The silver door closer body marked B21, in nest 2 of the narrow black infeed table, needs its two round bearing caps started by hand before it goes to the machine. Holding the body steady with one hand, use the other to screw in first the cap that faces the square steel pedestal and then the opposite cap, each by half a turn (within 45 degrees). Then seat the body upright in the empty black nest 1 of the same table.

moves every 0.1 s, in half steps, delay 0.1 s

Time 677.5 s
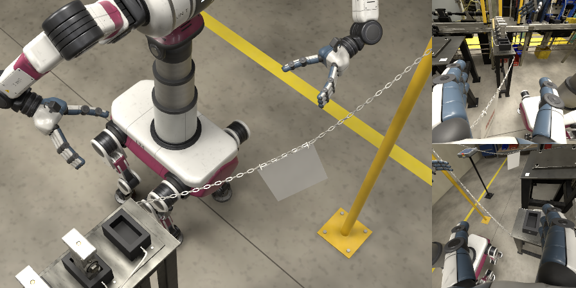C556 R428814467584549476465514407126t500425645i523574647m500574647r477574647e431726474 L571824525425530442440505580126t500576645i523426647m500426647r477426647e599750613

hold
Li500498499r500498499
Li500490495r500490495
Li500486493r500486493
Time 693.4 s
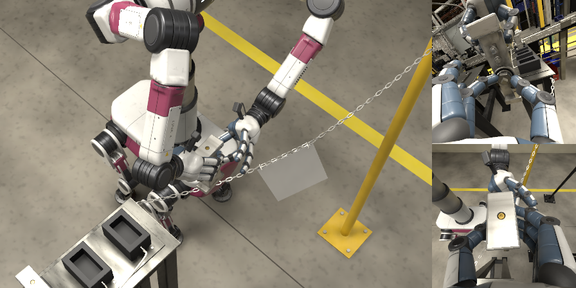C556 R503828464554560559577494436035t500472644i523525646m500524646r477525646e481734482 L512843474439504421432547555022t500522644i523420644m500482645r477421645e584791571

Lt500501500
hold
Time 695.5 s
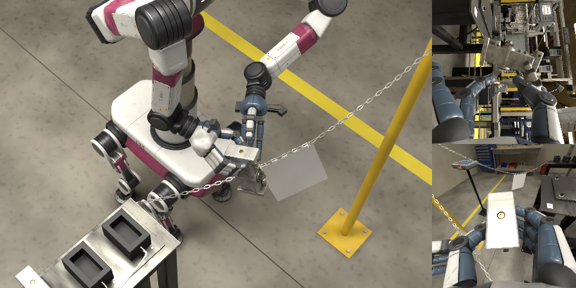C556 R528829463581536455450504413035t500472644i523524646m500524645r477524646e481728488 L534845489491499400508400500030t500524645i523398629m500477647r477398629e591823602

R550494505520572498500 L519508495490478598500
R550494505520568499500 L518506492486482598500
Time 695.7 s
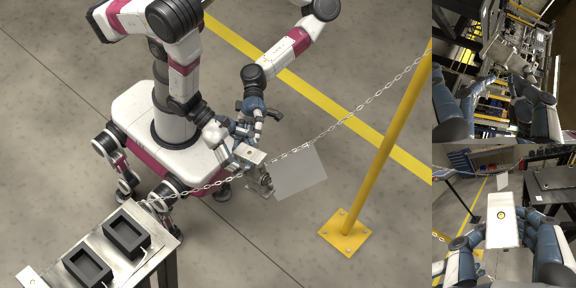C556 R533829463567540437429511430035t500472644i523524646m500524645r477524646e487726495 L536846488501496400544410504030t500524645i523398629m500477647r477398629e586832604

R546494504517562501500 L518504488484486597500e447568519
R540494503514550502500 L517504481482492592500e447560513
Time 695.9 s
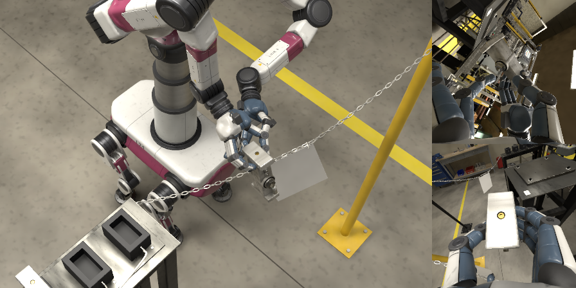C556 R538829463550545426414514451035t500472644i523524646m500524645r477524646e491725502 L539846487509492401573432512030t500524645i523398629m500477647r477398629e581839606

R531494504513538501500 L514502477483496584500
R521494502506524500500 L512500477485498567500
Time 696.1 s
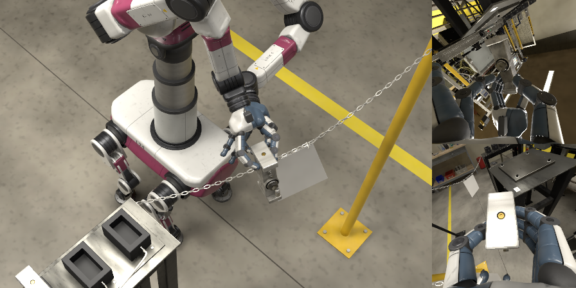C556 R541829463535549421407516468035t500472644i523524646m500524645r477524646e494725506 L541847484515490402590461518030t500524645i523398629m500477647r477398629e576844607

R512494503503514499500 L508498480488500549500
R506496502 L503498486492502529500
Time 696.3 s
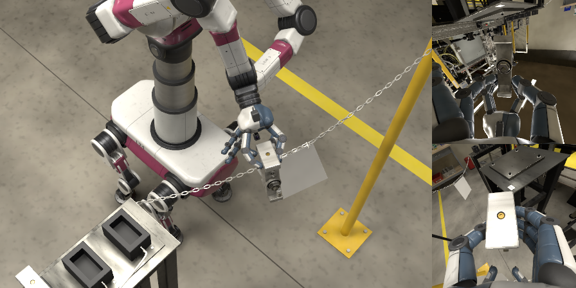C556 R543828463529551419404516476035t500472644i523524646m500524645r477524646e495725508 L542846482518488402597484520030t500524645i523398629m500477647r477398629e573846606

L501498492497500514500
hold
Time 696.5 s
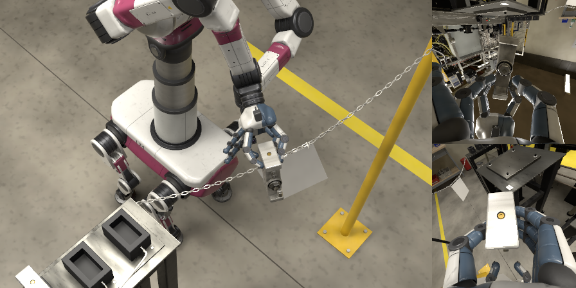C556 R543828463528552419404516477035t500472644i523524646m500524645r477524646e495725508 L542846481518487403598494519030t500524645i523398629m500477647r477398629e572847606

R500496500500500500500 L498500499500500500500
L500500500
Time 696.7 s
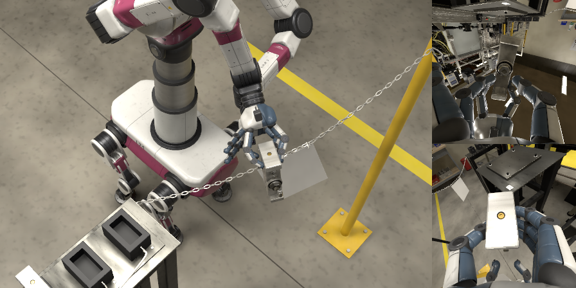C556 R543828463528552419404516477035t500472644i523524646m500524645r477524646e495725508 L542846480519488403598495520030t500524645i523398629m500477647r477398629e572847605

R501496503
hold
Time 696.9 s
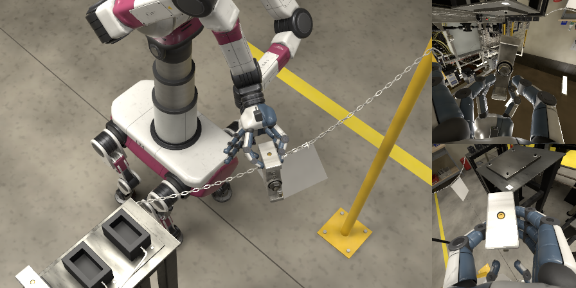C556 R543828463528552419404516477035t500472644i523524646m500524645r477524646e495725508 L542846480519487403598495519030t500524645i523398629m500477647r477398629e572847605

L499498497
L501498492500502500500
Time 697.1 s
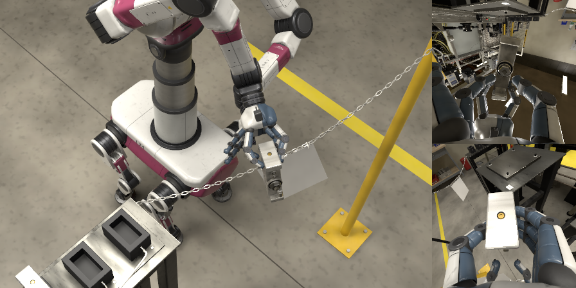C556 R543828463528552419404516477035t500472644i523524646m500524645r477524646e495725508 L542846480519487403598494519030t500524645i523398629m500477647r477398629e572847605

L503498482
L504498474500502500500
